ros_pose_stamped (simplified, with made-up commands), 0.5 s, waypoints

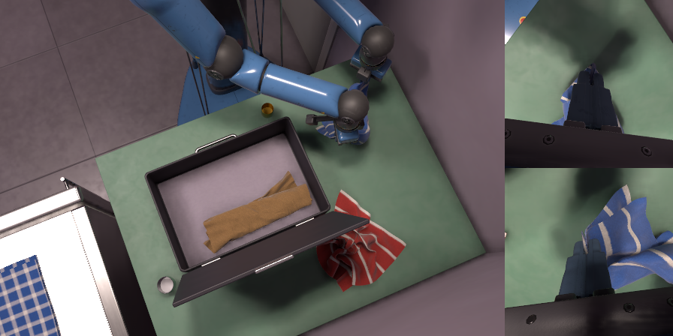R 413 157 93, 3 5 -100, -98 22 -2, 4. L 281 296 94, 1 11 -99, 81 58 7, 3. Base. Camera 674 -210 1339, -21 8 -97, 37 93 0
right_pose: {position: {x: 0.4126, y: 0.1571, z: 0.0933}, orientation: {x: -0.625, y: 0.780, z: 0.009, w: 0.027}}
right_gripper: {position: 0.0035}
left_pose: {position: {x: 0.2809, y: 0.2959, z: 0.0936}, orientation: {x: -0.456, y: -0.888, z: -0.052, w: 0.023}}
left_gripper: {position: 0.0026}
base: {forward: 0.0000, left: 0.0000, turn_left: 0.000}

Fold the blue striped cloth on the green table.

right_pose: {position: {x: 0.4287, y: 0.1389, z: 0.1390}, orientation: {x: -0.641, y: 0.767, z: -0.029, w: 0.027}}
right_gripper: {position: 0.0001}
left_pose: {position: {x: 0.3162, y: 0.3187, z: 0.1385}, orientation: {x: -0.525, y: -0.846, z: -0.083, w: 0.033}}
left_gripper: {position: 0.0000}
base: {forward: -0.0001, left: 0.0000, turn_left: 0.000}
